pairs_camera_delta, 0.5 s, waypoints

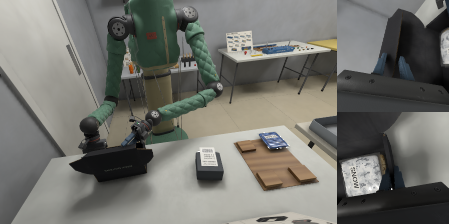R -368 271 803, 15 97 19, -98 17 -9, 9. L -197 158 691, -56 60 -57, 5 71 70, 32. Base. Camera 709, -8 -81 -58

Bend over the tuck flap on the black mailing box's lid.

R: position x=+0 y=-1 z=+0 rotation rx=-0.4 ry=-0.3 rz=-0.2 grip=-9 | L: position x=+0 y=+4 z=+9 rotation rx=+3.6 ry=-0.5 rz=+0.2 grip=+2 | base forward=+0 left=+0 turn_left=+0.0
